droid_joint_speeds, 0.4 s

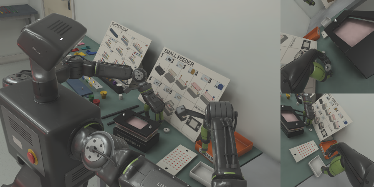R joints 137 91 -118 126 93 -68 12, 382 -327 963, 1 1 -100, 90 43 1, 40, tips 15 19 124, 23 74 125, 6 74 125, -10 40 66, -21 40 59. L joints 82 23 -89 76 107 -58 -44, 516 -2 816, 0 1 -100, -1 100 1, 21, tips 15 -28 124, 24 -63 125, 7 -65 125, -10 -43 56, -22 -42 51. Torso joints 320. Base. Camera -315 -624 1563, 66 56 -50, 67 -74 5

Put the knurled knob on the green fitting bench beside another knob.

[0.00, 0.00, 0.00, 0.00, 0.00, 0.00, 0.00, 0.44, 0.000, -0.018, 0.000, 0.000, 0.016, 0.000, 0.000, 0.018, 0.000, 0.000, 0.000, 0.000, 0.000, 0.000, 0.000, 0.00, 0.00, 0.00, 0.00, 0.00, 0.00, 0.00, 0.73, -0.002, 0.026, 0.004, 0.001, -0.016, 0.002, 0.000, -0.017, 0.004, 0.000, 0.000, 0.000, 0.000, 0.000, 0.000, 0.000, 0.000, 0.000, 0.000]
